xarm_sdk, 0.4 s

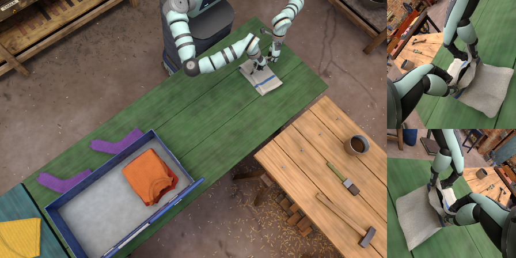R 525 -39 116, -22 0 -98, 89 41 -20, 4, tips 13 37 105, 17 54 105, 4 53 105. L 530 51 116, -22 0 -98, -89 41 20, 4, tips 13 -38 104, 17 -55 105, 3 -55 105. Base. Camera 928 -803 1470, -23 21 -95, 62 78 2
right.set_servo_cartesian([524.7, -39.0, 115.7, -168.4, -4.9, 113.5])
right.set_gripper_position(40)
right.move_thumb(13.4, 37.2, 104.6)
right.move_index(17.2, 54.1, 104.7)
right.move_middle(3.7, 53.1, 105.2)
left.set_servo_cartesian([529.9, 51.1, 116.3, 168.4, -5.0, -113.7])
left.set_gripper_position(42)
left.move_thumb(12.7, -38.3, 104.3)
left.move_index(17.2, -54.6, 104.8)
left.move_middle(2.9, -55.1, 105.0)
base.move(0.0, 0.0, 0.0)

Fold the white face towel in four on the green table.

right.set_servo_cartesian([549.8, -42.2, 108.0, -163.3, -7.0, 113.0])
right.set_gripper_position(0)
right.move_thumb(16.2, 61.3, 92.2)
right.move_index(16.8, 39.3, 99.4)
right.move_middle(3.3, 44.4, 101.8)
left.set_servo_cartesian([557.3, 49.6, 108.7, 163.5, -7.3, -113.2])
left.set_gripper_position(0)
left.move_thumb(15.3, -61.6, 92.0)
left.move_index(16.8, -40.9, 100.2)
left.move_middle(3.4, -47.5, 102.4)
base.move(-0.1, 0.0, 0.0)
